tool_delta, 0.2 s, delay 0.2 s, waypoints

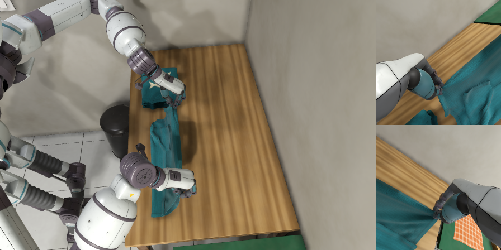R -53 976 415, -1 100 0, 100 1 8, 0, tips 22 49 154, 31 66 155, 6 62 153. L -89 998 829, 0 100 -1, -100 0 8, 0, tips 20 -47 154, 31 -61 154, 6 -61 155. Base. Camera 1181, -2 81 58, 100 3 0

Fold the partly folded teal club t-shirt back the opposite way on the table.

R502480440499501501500t505541480i498472487m501490495 L502520440500500499500t506460481i497526487m501514492 B501500500
